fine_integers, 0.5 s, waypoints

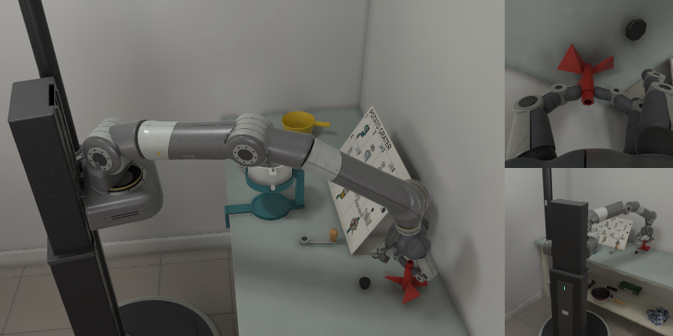R 767 -363 88, 20 7 -98, -31 95 0, 17, tips 0 -23 157, 30 99 175, 0 17 160, -30 98 175. Base. Camera 109 -1257 1212, 20 78 -60, 96 -27 -3
76706,-36264,8765,-4538,28937,504,1681,0,-2295,15730,3034,9931,17482,0,1715,15964,-3034,9845,17472,0,0,0

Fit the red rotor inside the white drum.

70350,-33182,16356,-4537,28938,509,235,0,-1512,15414,3034,9577,17630,0,353,15306,-3034,9445,17672,-10,0,0
